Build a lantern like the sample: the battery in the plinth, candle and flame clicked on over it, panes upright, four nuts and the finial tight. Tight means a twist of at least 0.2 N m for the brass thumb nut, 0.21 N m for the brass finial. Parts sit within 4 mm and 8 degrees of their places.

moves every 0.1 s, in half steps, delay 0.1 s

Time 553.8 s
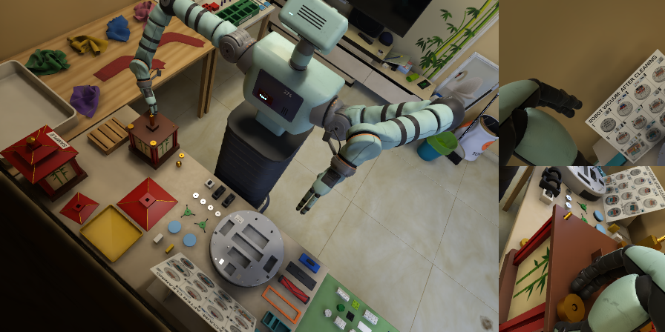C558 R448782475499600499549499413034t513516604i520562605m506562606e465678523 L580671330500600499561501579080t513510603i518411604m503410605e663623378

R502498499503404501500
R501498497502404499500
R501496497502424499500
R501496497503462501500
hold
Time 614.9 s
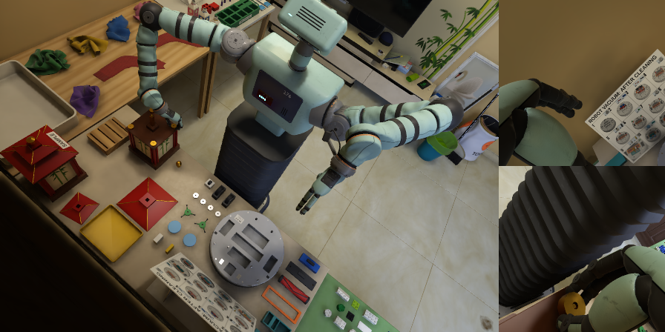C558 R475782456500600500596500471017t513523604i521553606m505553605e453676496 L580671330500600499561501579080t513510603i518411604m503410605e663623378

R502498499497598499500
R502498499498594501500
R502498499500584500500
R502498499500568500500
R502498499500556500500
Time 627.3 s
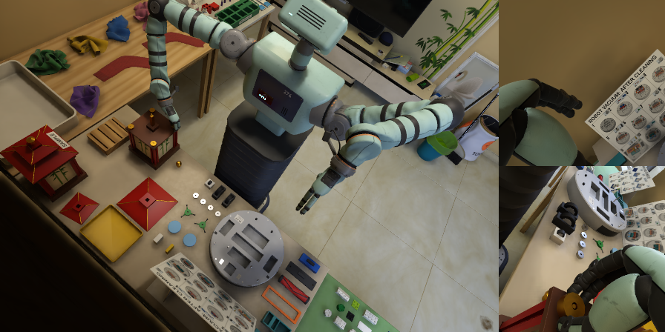C558 R475783456500600500543500410018t512522604i520553605m506552605e459676512 L580671330500600499561501579080t513510603i518411604m503410605e663623378

R503498501500554500500i499494498
R502498499500550500500t503513497
R502498499500556500500
R503498501498570501500e560558575
R503498501498584501500
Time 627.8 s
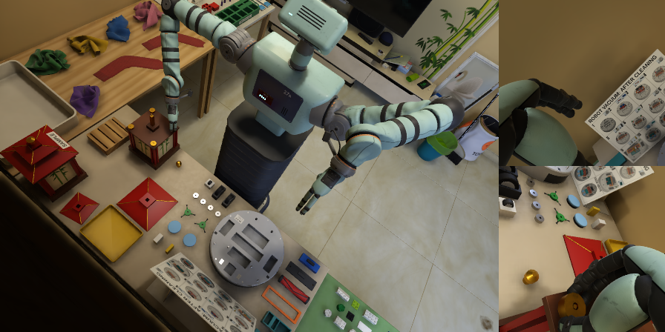C558 R475783456501600501488501401017t510522604i520553605m505552605e470686529 L580671330500600499561501579080t513510603i518411604m503410605e663623378

R501498502498594501500t505514496
R500498500499598503500
R502498499499600503500e591620527
R502496499499594503500
R502496499501560502500
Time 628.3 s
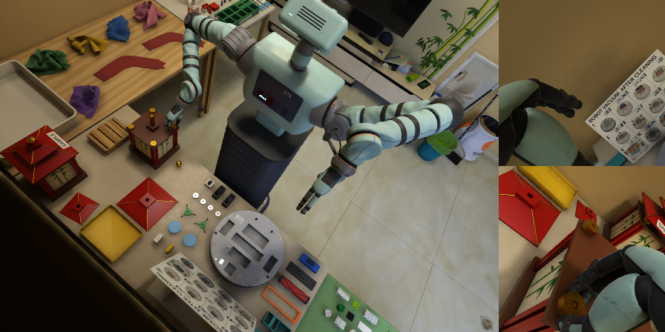C558 R475782456500600499415500448017t512523604i520554605m505552605e492714539 L580670330500600499561501579080t513510603i518411604m503410605e663623378

hold
R501498497500504500500
hold
Rt503509498i499495499m500495498
Rt501503500i500498500m500498500
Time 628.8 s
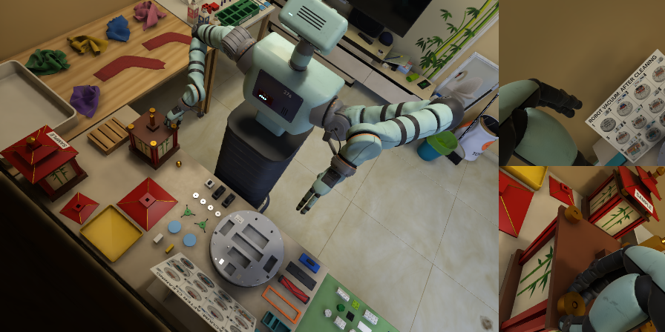C558 R475782456500600500410500456019t511522604i520554605m505553605e496718539 L580671330500600499561501579080t513510603i518411604m503410605e663623378

Rt500499500i500501500m500501500
Rt500499500m500501500
Rt501499500i500502500m500502500
Rt501498500i500503500m500503500
Rt501495500i500506500m500508500
Rt501489500i500511500m500512500
Rt501489500i500511500m500512500
Ri500508500
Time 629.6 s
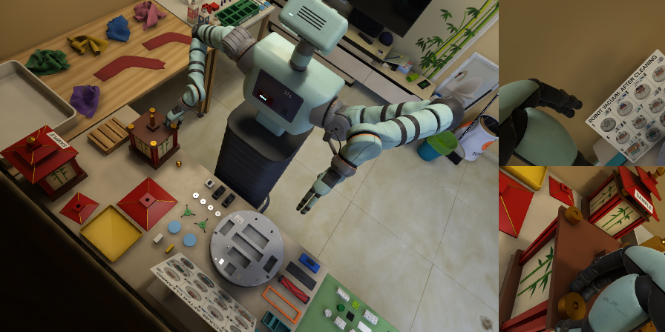C558 R475783456500600500410500456033t512516605i520562605m505562605e496718539 L580671330500600499561501579080t513510603i518411604m503410605e663623378

Rt501497500m501504500
hold
R500492500
R500472500497498499500
R497448502493494497500
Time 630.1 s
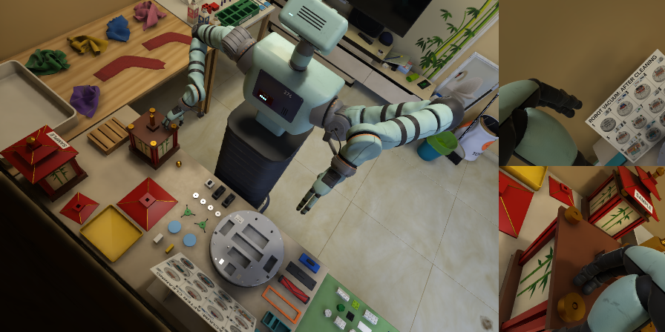C558 R475782456500600500410500456048t513509605i520569605m506569605e496718539 L580671330500600499561501579080t513510603i518411604m503410605e663623378

R489428509486486493500e461398528
R479418516477478486500
R464424525470472479500
R456434531468468476500
R465458523475472480500e504406502
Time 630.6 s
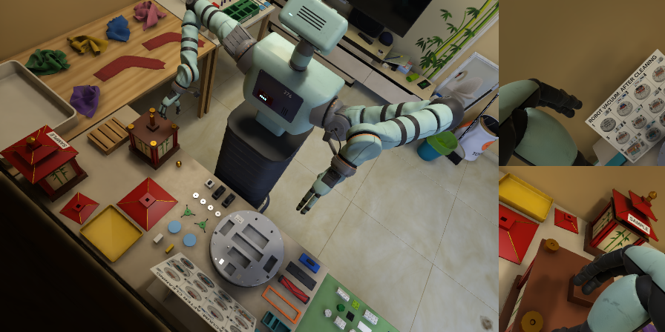C558 R469762460515597482420501440048t513509605i520569605m506570605e486675545 L580671330500600499561501579080t513510603i518411604m503410605e663623378

R474482514485484488500e516482511
R475490513490490492500e518508513
R476492515490492492500e514508510
R477492512490492492500e513516509
R475492513491492494500e524536515
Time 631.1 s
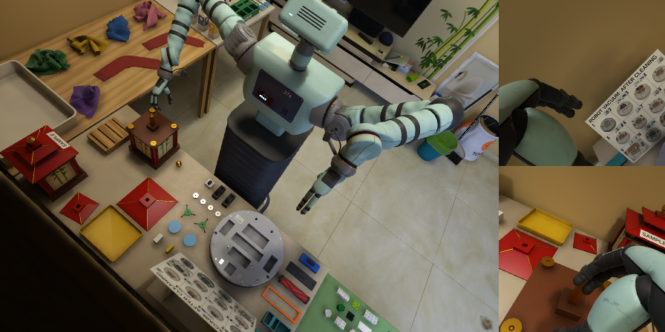C558 R463758464529592473429501429048t513509605i520569605m506570605e489674547 L580671330500600499561501579080t513510603i518411604m503410605e663623378

R474492514490488492500e535564521
R457500525485480481500
R438506537476470470500
R429520538473466465500e466616451
R430536535477466465500e440610422
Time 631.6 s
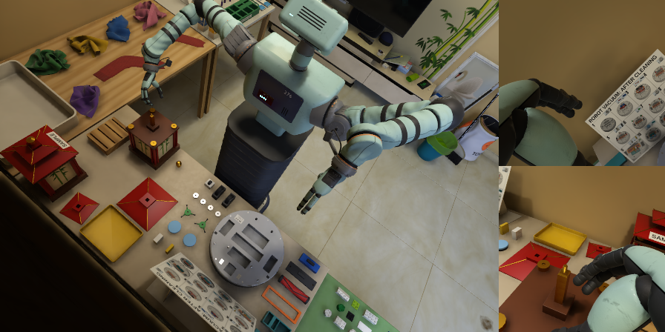C558 R451758472551579466445500416048t513509605i520569605m506570605e492701545 L581671330499600499561501579080t513510603i518411604m503410605e663623378

R448548526485470469500e441594412
R466552514490478478500e451574413
R484548505496484483500e463556424
R497540502500488488500e473538439
R501522502501494494500e485520465
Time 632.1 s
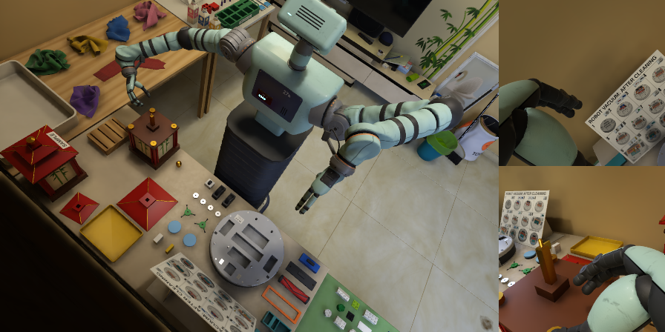C558 R441770477574560470464498407048t513509605i520569605m506570605e481719526 L579671330500600499561501579080t513510603i518411604m503410605e663623378

R502504503503498498500
hold
hold
R502498499
Rt500498500i499503500m499497499
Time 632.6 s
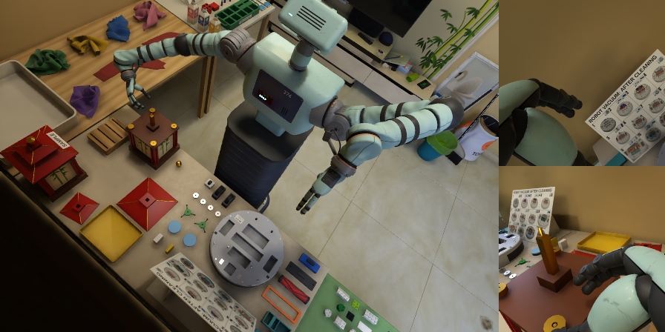C558 R441773478577558473467500406048t513509605i520569605m506570605e479722521 L580671330500600499561501579080t513510603i518411604m503410605e663623378

Rt500492501i498509501m499483491
Rt500486500i495515500m499471476
Rt500484498i495515498m500473464
Rt500488498i495510498m501485471
hold
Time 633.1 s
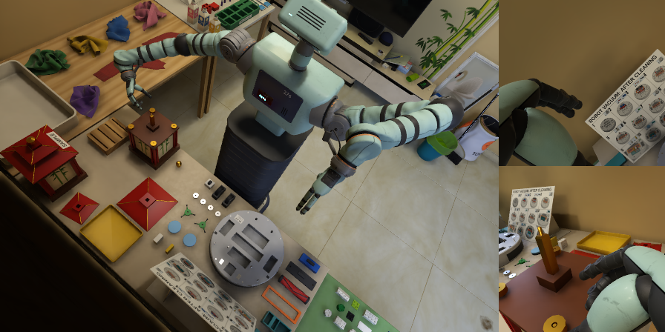C558 R441773477577558473467500406055t513494604i515586605m505539575e479722521 L580671330500600499561501579080t513510603i518411604m503410605e663623378

Rm500498494
Rm500500495
hold
R502498499t500502501i500498501
R502514499t500507501i500492501
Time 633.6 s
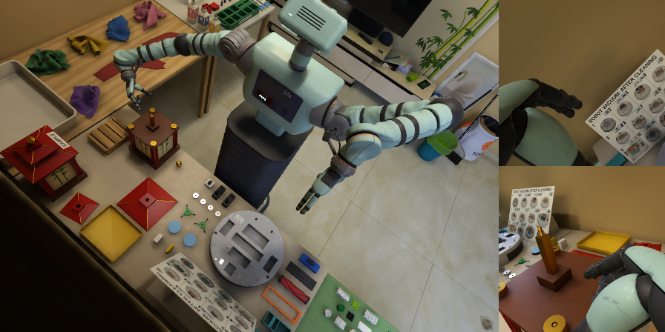C558 R441773477577558473466500406060t513490603i513587604m505537562e479722521 L580671330500600499561501579080t513510603i518411604m503410605e663623378

R502530499501500502500t500512501i500488501e500524474
R502522499t500512501i500488500e503522479
Ri500490499
Rt500505499i500489500
Rt500503498i500495500
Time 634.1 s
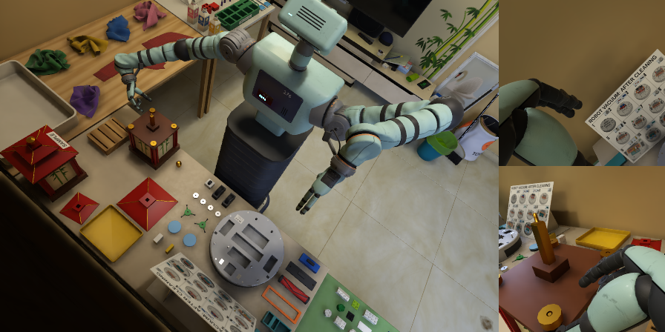C558 R441778477576558473466500406037t513504606i513571605m505537562e479725517 L580671330500600499561501579080t513510603i518411604m503410605e663623378

Rt500507499i500496500
Ri500499500
Rt500502500i500494499
R502498499t500501500i500499500
hold
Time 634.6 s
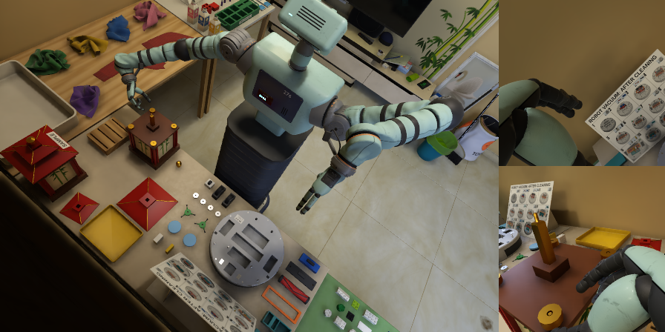C558 R441778477576559473467500406027t513510604i513563605m505537562e479725517 L580671330500600499561501579080t513510603i518411604m503410605e663623378

R511504498t500507500i500496500m500500499
R522512493t500502500i500501500m500499500e521520503
R525514491t500503500i500499500e525524503
R523512492500502500500i500503500m500500501
R520510494
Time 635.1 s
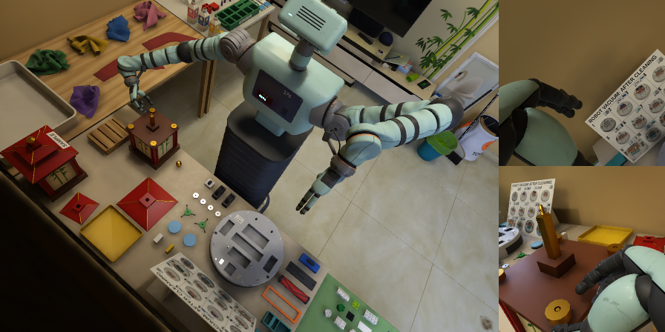C558 R444781476576559473467500406024t513513604i513563605m505536562e483728518 L580671330500600499561501579080t513510603i518411604m503410605e663623378

R518508495
R511504495
hold
hold
hold
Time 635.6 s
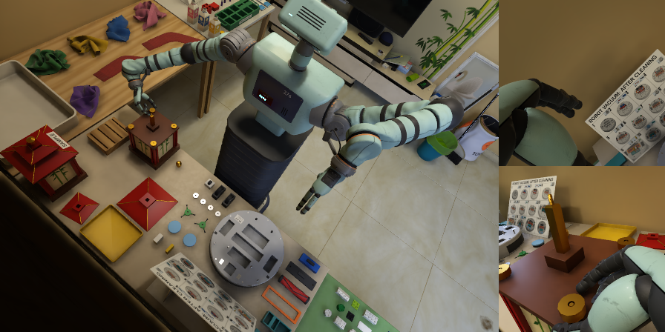C558 R448783475576559472466500406024t513514604i513565605m505537563e486730519 L580671330500600499561501579080t513510603i518411604m503410605e663623378

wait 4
Rt500505500i500496500
hold
Rt500505500i500496500
Rt500504500i500496500
Rt500504500i500496500
Rt500504500i500496500
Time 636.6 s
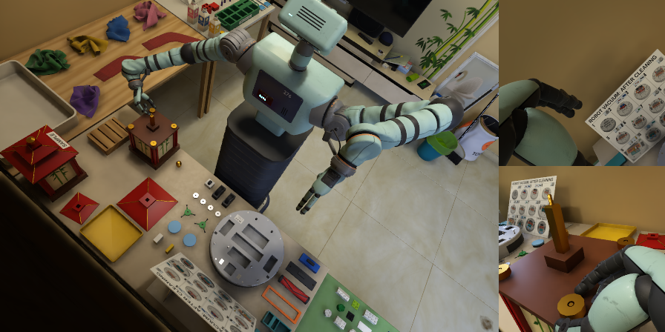C558 R448783475576559472466500406016t513520605i513560605m505537563e486730519 L580671330500600499561501579080t513510603i518411604m503410605e663623378

Rt500504500i500496500
Rt500499500i500496500
Ri500496500
Rt500505499i500497499
R502496499t501515496i501488496m500500498
Rt502524492i503480492m500500497
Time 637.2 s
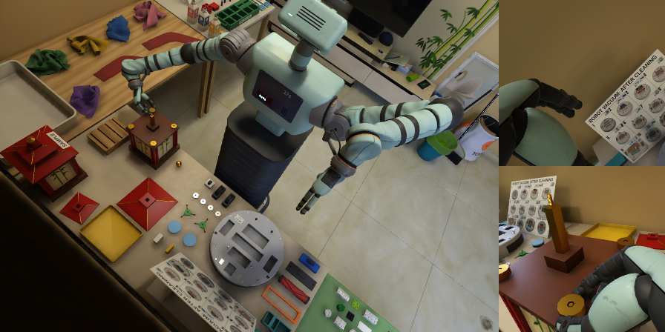C558 R448783475576559472466500406011t513522605i513555605m505537563e486730519 L580671330500600499561501579080t513510603i518411604m503410605e663623378

Rt503526490i504477490
Rm500500497
hold
Rm500500497
R500496500500510500500
R501496502499530498500
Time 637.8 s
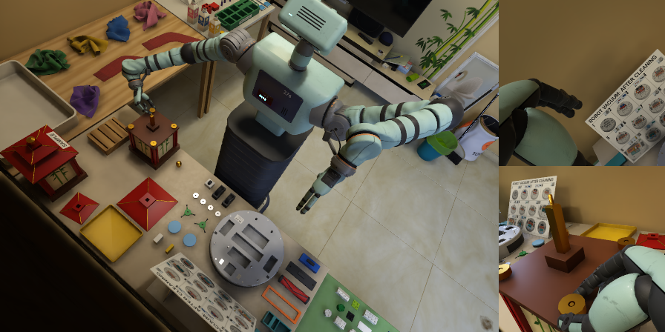C558 R448783475575559470463500407009t513524604i513554605m505537557e487731520 L580671330500600499561501579080t513510603i518411604m503410605e663623378

R504496502500544500500m500500498
R505496504500550500500
R505498504500550500500
R505498504500550500500m500500498
R505498504498550501500
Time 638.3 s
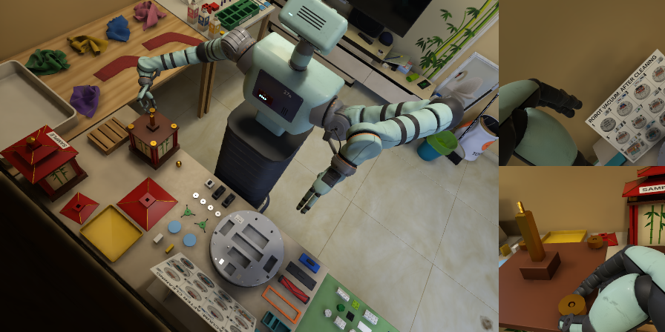C558 R448783475555559441426501432009t511524604i513554605m505537555e507734531 L580671330500600499561501579080t513510603i518411604m503410605e663623378

R504498502498552501500
R506498501500552500500m500501499
R506500501500550500500
R503500501498542501500
R502500499498522501500
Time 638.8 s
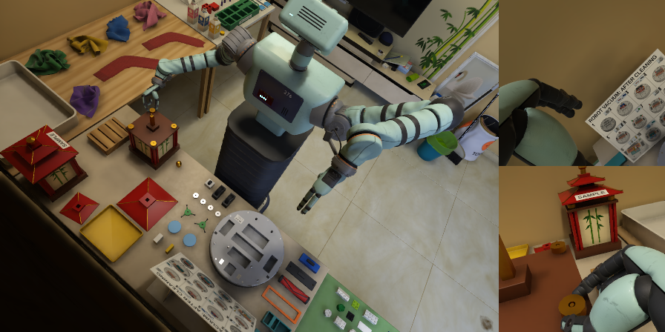C558 R448783476523559423404500471009t510525604i513555605m505538553e527737533 L580671330500600499561501579080t513510603i518411604m503410605e663623378

Rt507523492i504476490
hold
hold
R501498497
hold
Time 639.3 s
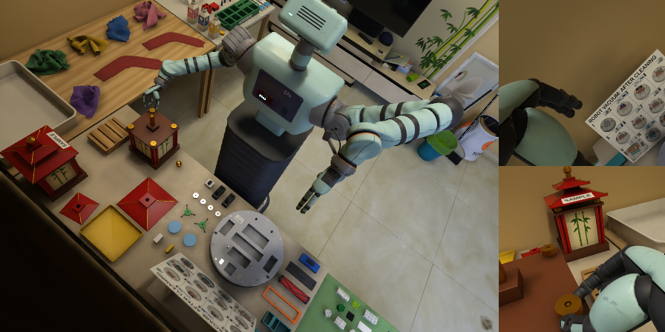C558 R448783477521559422403500474008t511525604i513554605m505538553e529737533 L580671331500600499561501579080t513510603i518411604m503410605e663623378

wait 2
Rt504516495i502485495
Rt501504499i501496499
Rt500499500i500501500
Rt500499500i500501500
Rt501499500i500501500
Rt501498500i500502500
Rt501492500i500507500m500499502
Rt502490500i500510500m500500505
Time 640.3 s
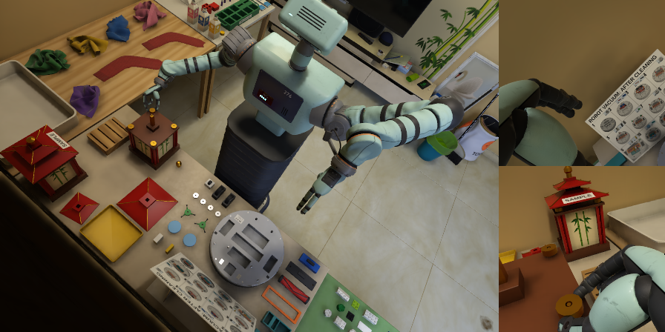C558 R448783476521559422404500474015t511520604i513559605m505537553e529737533 L580671330500600499561501579080t513510603i518411604m503410605e663623378

Ri500506500m500500505
Rt501497500m500500505
Rm500500504
Rm500499504
R499496498500496500500
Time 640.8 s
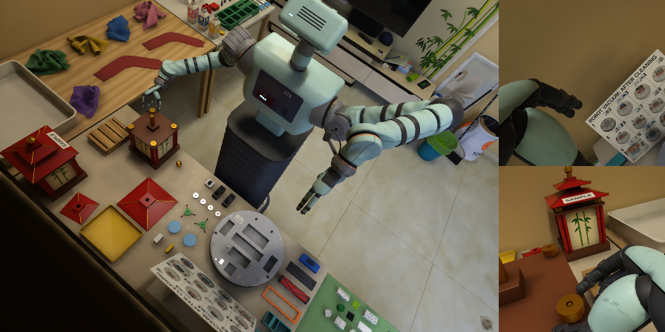C558 R448783476521559422404500474025t513513604i513565605m505537561e529737533 L580671330500600499561501579080t513510603i518411604m503410605e663623378

R498498497500482500500
R496500493500464500500
R493500493500444500500
R491498494500430500500
R491498494502426499500
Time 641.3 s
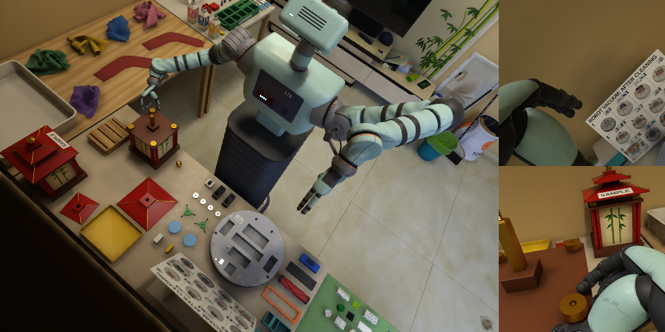C558 R448783475551558436422499437024t513513604i513565605m505536562e510735531 L580671330500600499561501579080t513510603i518411604m503410605e663623378

R492496491502426499500
R495496492502430499500
R497496495503444501500
R498494497503470501500
R502494499500490500500
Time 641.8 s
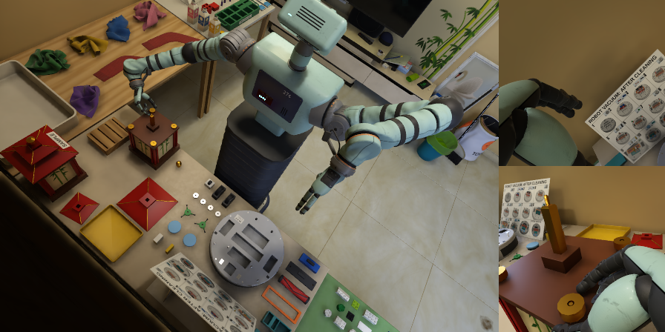C558 R447783475576558471465500406024t513514604i513565605m505536562e486730520 L580671330500600499561501579080t513510603i518411604m503410605e663623378

R503496501
hold
hold
Rt500498500i500502500
hold
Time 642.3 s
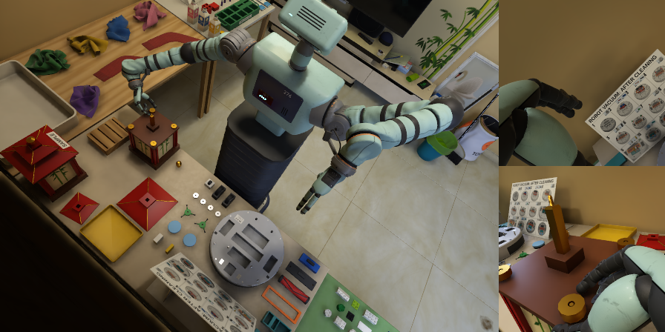C558 R448783475576558472466500406025t513513604i513565605m505536562e486730519 L580671330500600499561501579080t513510603i518411604m503410605e663623378

R497494499t500499500
R484484505
R475470509
R482456502
R484452486501504502500
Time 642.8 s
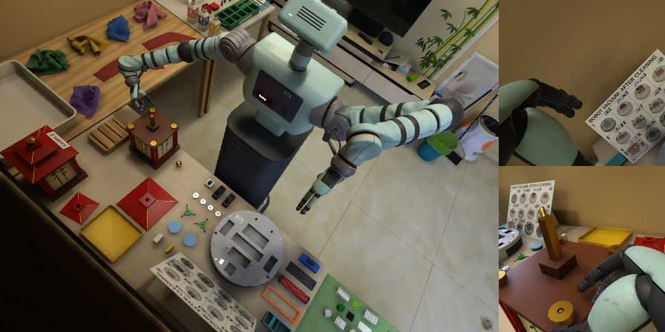C558 R443777476576558472466500406027t513512604i513566605m505536562e483727520 L580671330500600499561501579080t513510603i518411604m503410605e663623378

R468464461500512500500
R451480439500518500500
R442492428500522500500
R440500429500524500500
R450508440501520502500
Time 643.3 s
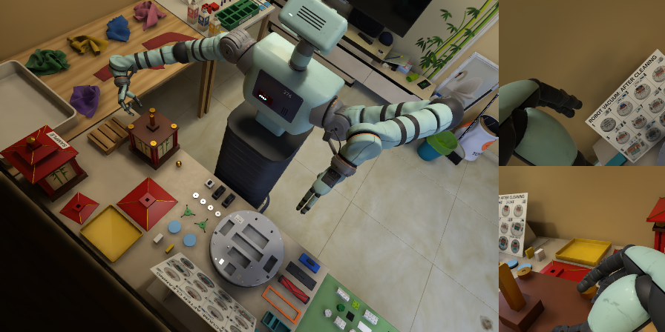C558 R430773460571558460451500413027t513512604i513567605m505536562e477727511 L580671330500600499561501579080t513510603i518411604m503410605e663623378

R464514454501516502500
R476520470501512502500
R486522483501508502500
R496512493
hold
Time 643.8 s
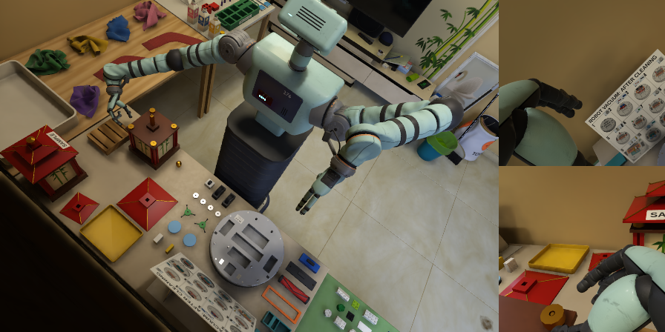C558 R423778452567558454443501418027t513512604i513567605m505536562e473728502 L580671330500600499561501579080t513510603i518411604m503410605e663623378

hold
R510504494
R519512488
R520514487498500501500
R521512489
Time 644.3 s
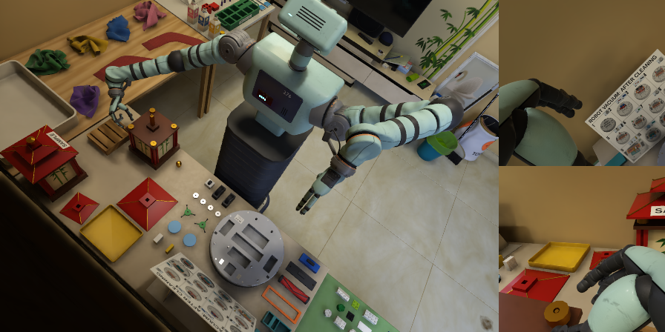C558 R426781450567559454443500418027t513512604i513567605m505536562e475730502 L580671330500600499561501579080t513510603i518411604m503410605e663623378

R520510490
R513506491
R508504495
hold
hold
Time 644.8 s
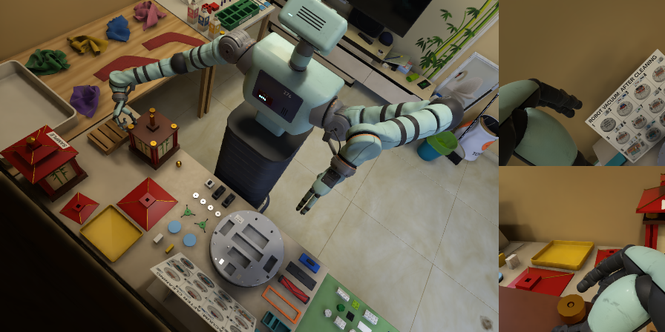C558 R429783448567559454443500418027t513512604i513567605m505536562e477732503 L580671330500600499561501579080t513510603i518411604m503410605e663623378

hold
Rt500505500i500495500
R501496502
Rt500505500i500495500
Rt500504500i500495500
Rt500504500
Ri500496500
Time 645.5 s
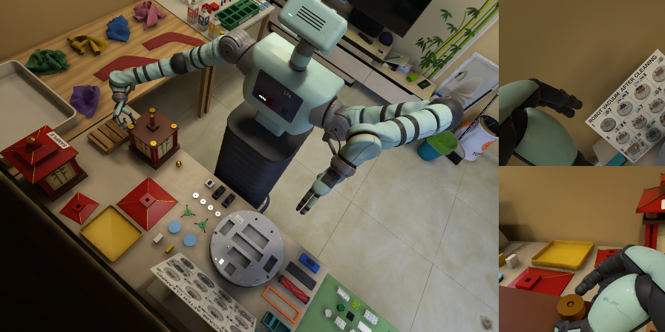C558 R429783449566559454443500418017t513518604i513560605m505536562e477732503 L580671330500600499561501579080t513510603i518411604m503410605e663623378

Rt500503500i500496500
Rt500504500i500496500
Ri500495500
Rt500499500i500495500
Rt500508498i501492498m500500499
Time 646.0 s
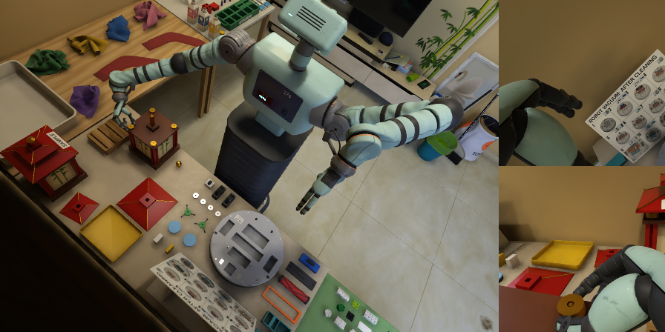C558 R429783449566559454443500418012t513521605i513555606m505536562e477732503 L580671330500600499561501579080t513510603i518411604m503410605e663623378

Rt501518495i503483494m500500497
Rt502526491i504477490
Rm500500497
R503496501500512500500t502525490i502476489m500500497
R506496501500532500500t502524491
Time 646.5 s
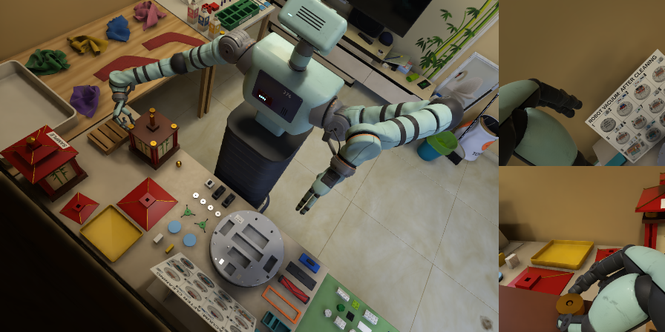C558 R429783449565559451440500420009t513523604i518553606m505536558e479733505 L579671330500600499561501579080t513510603i518411604m503410605e663623378

R508496502498544501500i499476489m500500497
R509496504498550501500
R508496502497550499500t504525491m500500497
R507500503497550499500
R507500503500552500500
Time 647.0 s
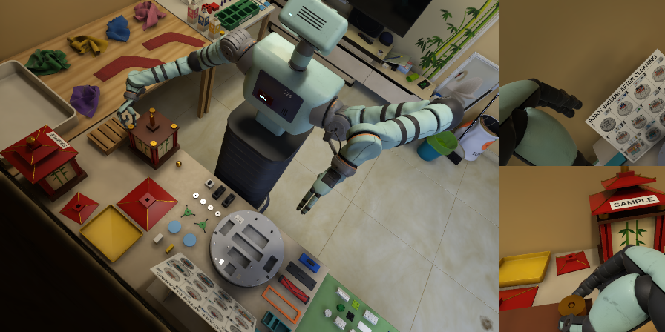C558 R429783449537558428411500454009t512523604i513553605m505536554e498739519 L580671330500600499561501579080t513510603i518411604m503410605e663623378

R508500502500552500500i504477490m500501499
R508500502500550500500
R507500500500550500500e552508514
R506496498498538501500e549520495
R503496498497518502500
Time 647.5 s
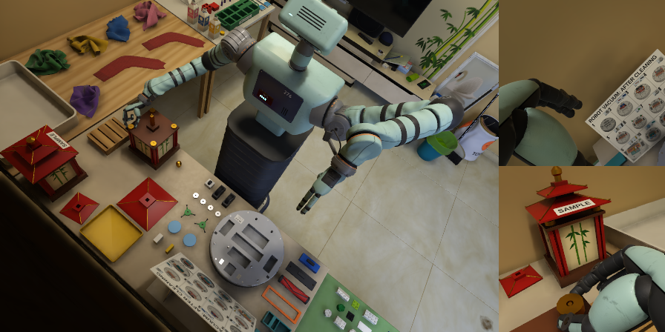C558 R430783449502559419400500497009t512524604i516554606m505537553e512741524 L580671330500600499561501579080t513510603i518411604m503410605e663623378

Rt505524491i501475489m500501499
hold
hold
Rt503513497i500487496
Rt499500500i501500500m500499501
Rt500499500i501501500
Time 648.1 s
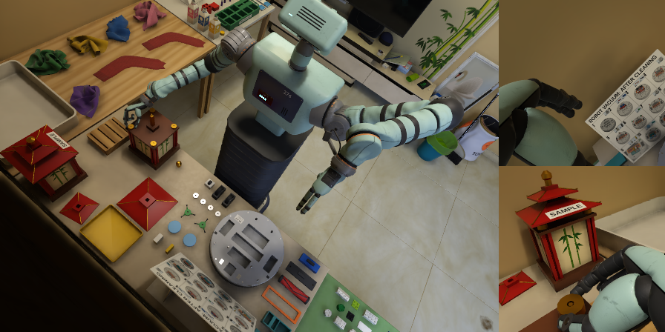C558 R430783449500558418400500499011t512523604i516555606m505538553e513742524 L580671330500600499561501579080t513510603i518411604m503410605e663623378

Rt500499500i501501500
Rt500498500i500501500
Rt500498500i500502500
Rt501491500i499508500m500500503
Rt501490500i498508500m500500505
Rt501494500i498506499m500500505
Ri498502499m500500505
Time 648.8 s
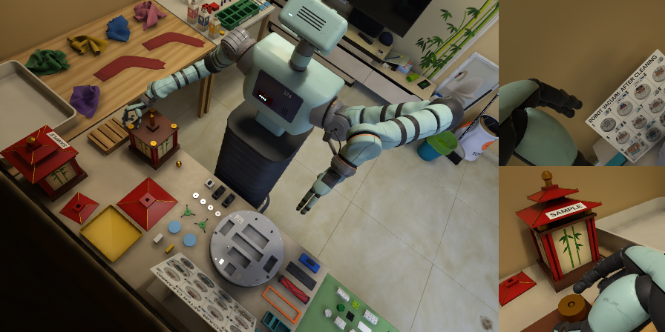C558 R430783449500558418400499500025t513513604i515564606m505537558e513742524 L580671330500600499561501579080t513510603i518411604m503410605e663623378

Rt500501500m500499504
Ri499500500
Rm500500502
hold
R499496498500492500500
R499498498502476499500
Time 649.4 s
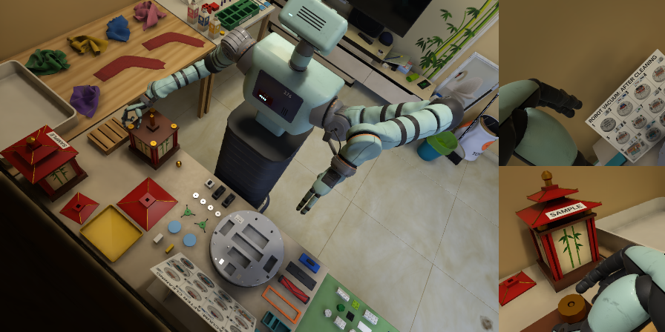C558 R430783449502558418400499497024t513514604i513564605m505537562e511740525 L580671330500600499561501579080t513510603i518411604m503410605e663623378

R494502502503458498500
R489500502502440499500
R491496496498428501500
R493494493498424501500
R493494493500426500500t498500500
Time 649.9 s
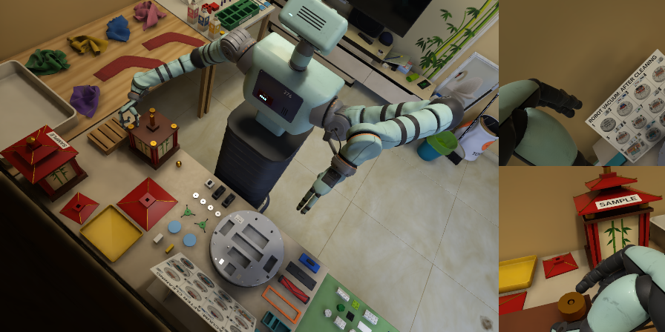C558 R430783449545558433417500444024t514514604i513564605m505537562e492735518 L580671330500600499561501579080t513510603i518411604m503410605e663623378

R493496493500430500500t498500500
R495494496500448500500
R499494498
R502496499501494502500
R504496500501498502500
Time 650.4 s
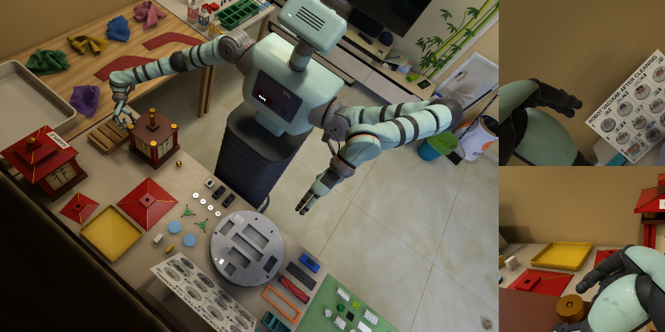C558 R429783448566558453442499418024t513514604i513564605m505537562e477731504 L580671330500600499561501579080t513510603i518411604m503410605e663623378

hold
Rt500505500i500495500
R503496501502500499500
R503496501i500495500
Rt500504500i499495500
